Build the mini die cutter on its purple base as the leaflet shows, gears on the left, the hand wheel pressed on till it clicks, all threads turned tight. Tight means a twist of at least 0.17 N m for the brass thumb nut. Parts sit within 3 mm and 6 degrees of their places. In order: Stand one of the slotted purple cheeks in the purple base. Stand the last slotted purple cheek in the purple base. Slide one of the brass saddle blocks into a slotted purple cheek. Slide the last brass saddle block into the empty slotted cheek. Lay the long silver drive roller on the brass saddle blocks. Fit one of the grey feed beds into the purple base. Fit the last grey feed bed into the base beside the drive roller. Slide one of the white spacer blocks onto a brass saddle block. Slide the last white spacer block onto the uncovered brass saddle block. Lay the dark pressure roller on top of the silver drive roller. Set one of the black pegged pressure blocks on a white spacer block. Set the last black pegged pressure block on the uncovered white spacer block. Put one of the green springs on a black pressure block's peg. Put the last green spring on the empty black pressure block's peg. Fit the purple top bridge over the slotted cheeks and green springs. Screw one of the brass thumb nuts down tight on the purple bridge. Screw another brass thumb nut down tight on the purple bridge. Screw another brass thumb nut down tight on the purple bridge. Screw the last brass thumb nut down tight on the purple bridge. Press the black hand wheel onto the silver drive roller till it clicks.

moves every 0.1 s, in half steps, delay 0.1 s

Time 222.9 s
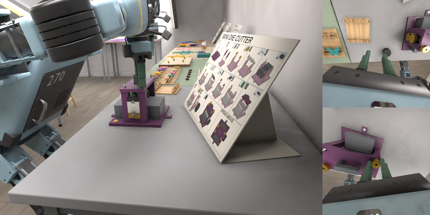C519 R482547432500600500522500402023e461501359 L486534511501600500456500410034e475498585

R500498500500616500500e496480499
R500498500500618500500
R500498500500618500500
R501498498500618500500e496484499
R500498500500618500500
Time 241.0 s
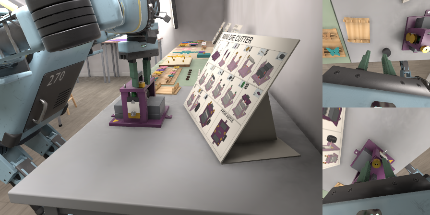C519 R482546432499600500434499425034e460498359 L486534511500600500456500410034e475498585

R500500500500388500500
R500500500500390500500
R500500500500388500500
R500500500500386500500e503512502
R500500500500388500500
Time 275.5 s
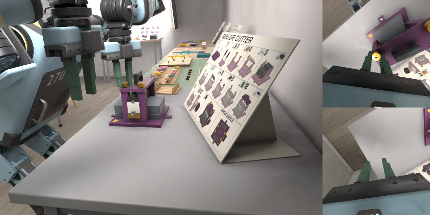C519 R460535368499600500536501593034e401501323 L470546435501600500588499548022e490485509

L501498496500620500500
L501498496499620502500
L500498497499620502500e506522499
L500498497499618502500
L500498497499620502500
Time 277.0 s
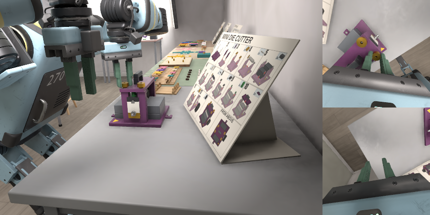C519 R460535368499600500536501593034e401501323 L470546435501600501406501466022e493501507

L501496498500534500500
hold
hold
L501496498500482500512
L501496498500458500500e498488499
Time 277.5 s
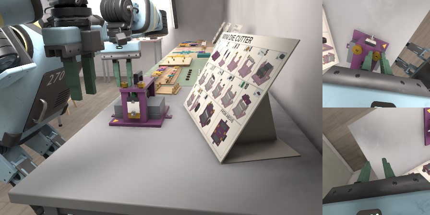C519 R460535368499600500536501593034e401501323 L470546435501600501400501502022e494503506

L500498500500428500500
L500500500500402500500
L500500500500388500500e499484502
L500500500500386500500
L500500500498386499500
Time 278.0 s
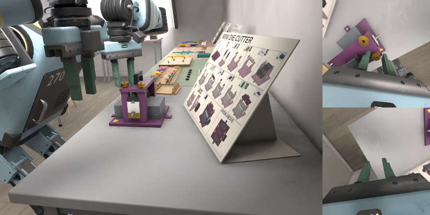C519 R460535368500600500536501593034e401501323 L470546434501600501422501437034e493500507

L500502500498388499500e498482503
L500500500500388500500
L500498500500388500500
L500500500500388500500e498484503
L499500502500388500500
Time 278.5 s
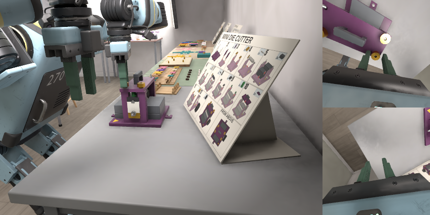C519 R460535368499600500536501593034e401501323 L470545434501600500516500401034e493496507

L500500500500388500500e495474504
L500500500500388500500
L500500500500388500500
L500500500500388500500e494480501
L500500500500388500500
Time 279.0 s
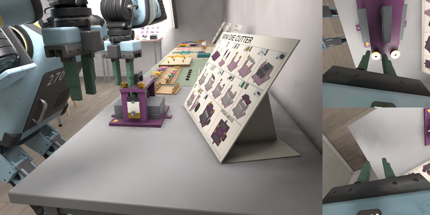C519 R460535368499600500536501593034e401501323 L470545434501600500593500464034e492490508

L500500500498386499500e493476502
L500500500498388499500
L500500500500388500500e489468502
L500500500499388502500
L500498500500388500500
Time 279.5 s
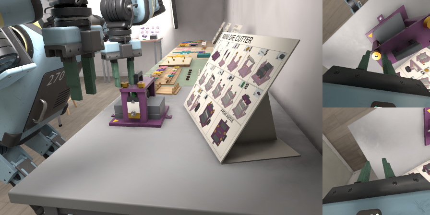C519 R460535368499600500536501593034e401501323 L471546434501600500578499562034e489484508

L499500502500388500500e487470500
L500500500500386500500
L500500500498386499500
L500500500498388499500e482466497
L500500500500388500500
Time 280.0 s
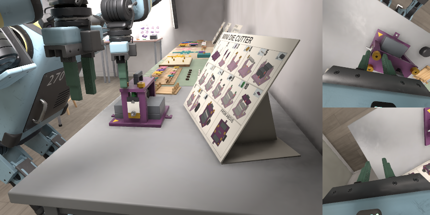C519 R460535368499600500536501593034e401501323 L471545434501600500486500599034e486476508

L500500500500396500500e479466495
L500500500500434500500
L500498500500474500500
L500500500
hold
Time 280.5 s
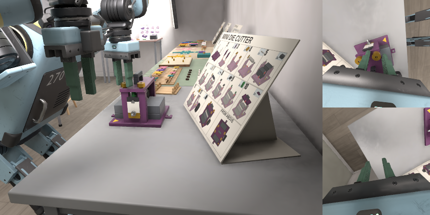C519 R460535368499600500536501593034e401501323 L470545434501600500424500565034e482469507

L500500500500504500478
L500500500500518500500
L500500500500538500500
L501500498500570500500
L501500498500596500500e516528505
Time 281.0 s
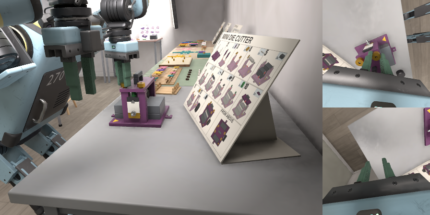C519 R460535368499600500536501593034e401501323 L470545434501600500434500575023e483471507

L501500498499608502500
L501500498500610500500e516530505
L501500498500610500500
L501500498500610500500e513528502
L502498497500612500500
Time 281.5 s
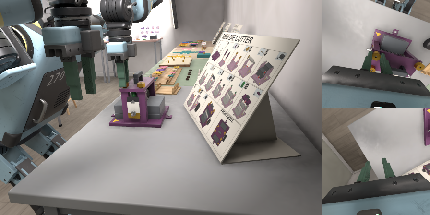C519 R460535368500600500536501593034e401501323 L470546435501600500522500597022e487479508

L502498497500612500500e512528501
L502498497500612500500
L501498496500610500500e508524499
L501498496502610501500
L501498496500612500500e505520496
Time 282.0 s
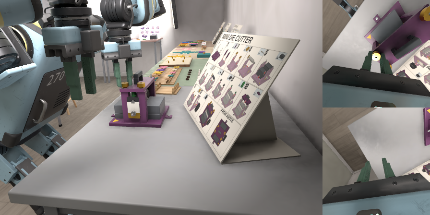C519 R460535368499600500536501593034e401501323 L470546435501600500595499531022e490486509

L501498496499612502500
L501498496499612502500
L501498496499610502500e506522499
L501498496499612502500
L500498497500610500500
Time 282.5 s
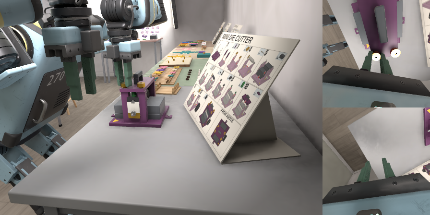C519 R460535368499600500536501593034e401501323 L471546435501600501576500435022e492493508

L500498497500612500500e502516497
L500498497500610500500
L500498497500610500500
L500498497500612500500e501510496
L500498497500606500500
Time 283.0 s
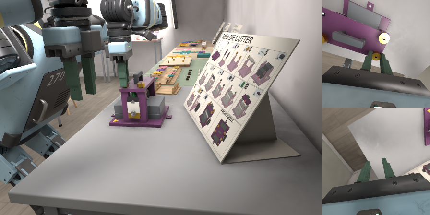C519 R460535368499600500536501593034e401501323 L471546435501600500486501401023e493498507

L500498497500568500500
hold
hold
hold
L497498500499538502500
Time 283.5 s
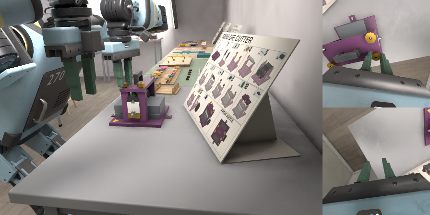C519 R460535368499600500536501593034e401501323 L471546434501600501440501420024e493499507

L497498500499568502500
L498498499500552500500
L498500499500520500500
L498500499
hold
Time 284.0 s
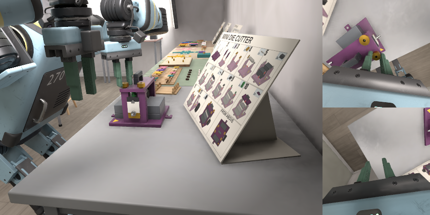C519 R460535368499600500536501593034e401501323 L470546435501600500418501443023e493501507

L498500499500508500500
L498500499500540500500
L498500499500568500500e500502497
L498500499500552500500
hold
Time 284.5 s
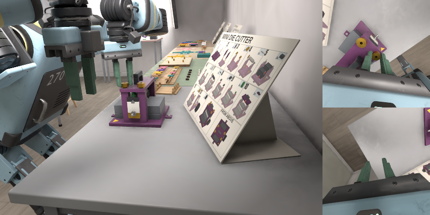C519 R460535368499600500536501593034e401501323 L470546434501600500406501466025e493502507

hold
hold
L500500500500502500510
hold
hold
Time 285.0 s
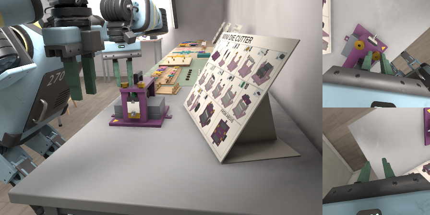C519 R460535368499600500536501593034e401501323 L470546434501600500403501475031e493501507

L500500500
L500490500
L500474500
L503454502500496500500
L507434508500488500500e494456508
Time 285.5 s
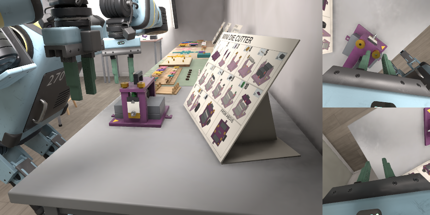C519 R460535368499600500536501593034e401501323 L470542434501600500403501475034e493500507

L520436517500474500503e495446524
L537456530500454500500e501464538
L552482544500438500500e508484553
L560496550500428500500e509492559
L563502552500422500505e508496563
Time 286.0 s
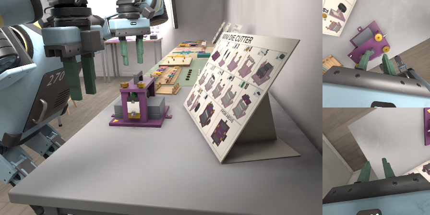C519 R460535368500600500536500593034e401501323 L479530442501600500420501440037e493491514

L563508552500422500500e506500562
L562526551500424500503e506508559
L562554551500422500500e507524558
L555576546500430500500e507536550
L549588539500442500500e507544540
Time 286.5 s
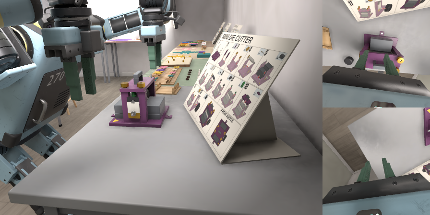C519 R460535368499600500536501593034e401501323 L496539456500600500479500402045e495493530

L533578527500462500500e506536529
L515558514500480500500
L505534504
hold
hold
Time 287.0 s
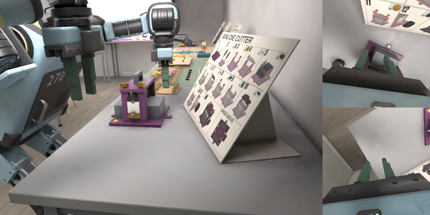C519 R460535368500600500536501593034e401501323 L502554461500600500504500400045e496502537

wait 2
B501501500
B509505500
L500502500 B521512500
B531517500
B532518501
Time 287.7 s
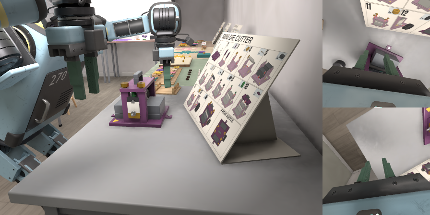C519 R463535369500600500536500593034e405501325 L505554462501600500504500400045e500502539

B524514501
hold
hold
hold
hold
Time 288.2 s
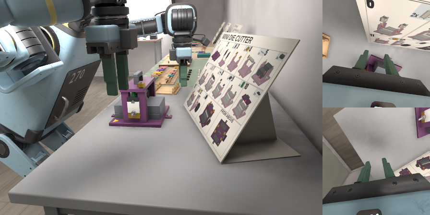C519 R475535373499600500535501594034e416501329 L517554466500600500504500400045e511502543

hold
hold
hold
L502484501
L505464504
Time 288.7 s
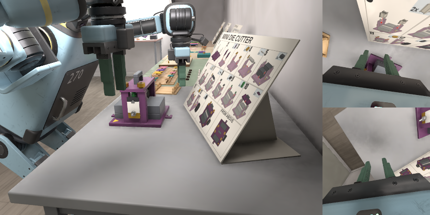C519 R474535373499600500535501593034e416501328 L516554466500600500504500400045e511502543

L505430504
L502404504
L502390514500492500500e486440505
L505394534500482500500e482440524
L513418567500468500500e479456555
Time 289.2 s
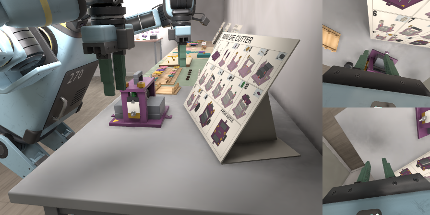C519 R475535373499600500535501593034e416501328 L517535468500600500506500400045e509492543

L518448596500456500500
L527476607500446500500
L538492600502442501500
L563500566502440501500
L587500530500440500500e498494499
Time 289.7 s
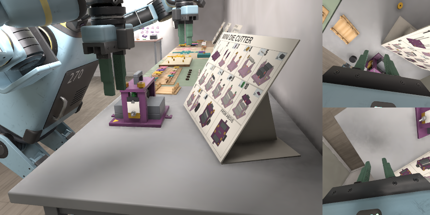C519 R475535373499600500535501594034e416501328 L523522491500600500546499411045e503487562

L606502499500442500500
L618502483501442498500
L619516477501442498500
L617530477501444498500e523512412
L608554478501450498500e520520410
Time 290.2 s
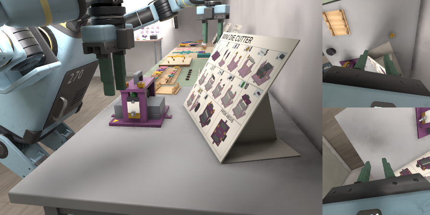C519 R475535373500600500535501593034e416501328 L551522492500600500586500449045e506488552

L598574478501454498500
L574592485501466498500
L543594489500482497500
L519594494500492497500
L505590496
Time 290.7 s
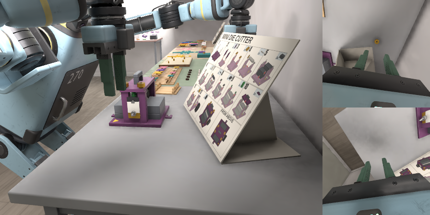C519 R475535373499600500535501593034e416501328 L572542489500600500598500482045e510497533

L501590498e506536509
L501588498
L500574497
L498554499
L500526500
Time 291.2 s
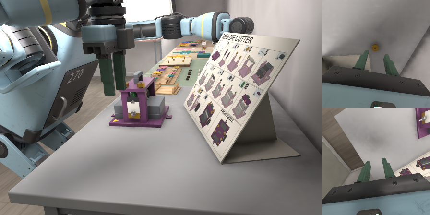C519 R475535373499600500535501593034e416501328 L573565488500600500599500483045e512508535

hold
hold
hold
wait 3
L496516505
L494532508
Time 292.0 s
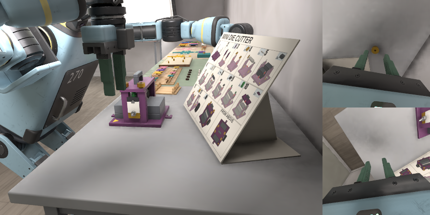C519 R475535373499600500535501593034e416501328 L573568488501600500599499483045e512510535

L497538508
L499534504
L500522500
hold
hold
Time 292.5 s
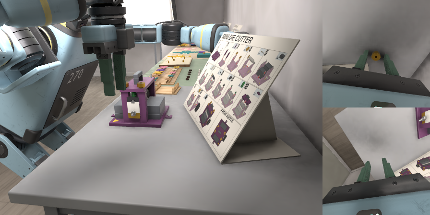C519 R475535373499600500535501593034e416501328 L572576490501600500599499483045e512514537

L498500499500500500467
hold
hold
hold
hold
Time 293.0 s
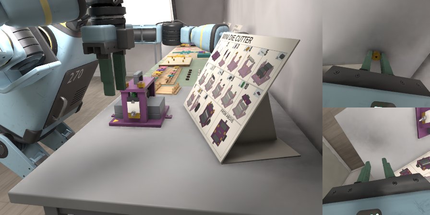C519 R475535373499600500535501593034e416501328 L572576489501600500599499483024e512514537

hold
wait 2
L500482500
L500458500
L500424500
L500394500e497444500
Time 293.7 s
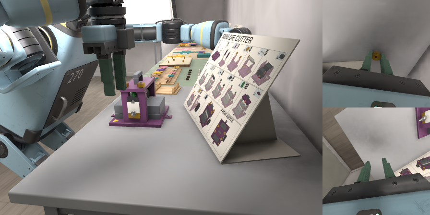C519 R475535373499600500535501593034e416501328 L572570490501600500599499483024e512512537

L500376500e495434494
L494368501500496500500e493434492
L475370504500482500500e490434510
L454374508500464500500e485430531
L429398515502444501500e475426554
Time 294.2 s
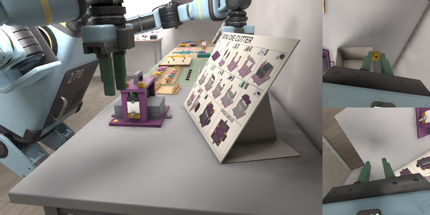C519 R475535373499600500535501593034e416501328 L569537490501600500600499492024e510496538

L410428518500430503500e470434570
L398460519499422502500
L398486519499422502500
L400500520499422502500
L402502517500422503500
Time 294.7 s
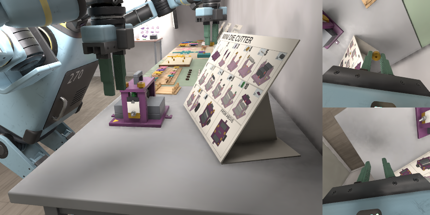C519 R475535373500600500535500593034e416501328 L544523494502600500584499554024e503482556

L398502514500418503500
L394502509499414502500
L398502489499412502500
L407502468499414502500e484464495
L417502448499416502500e490456470
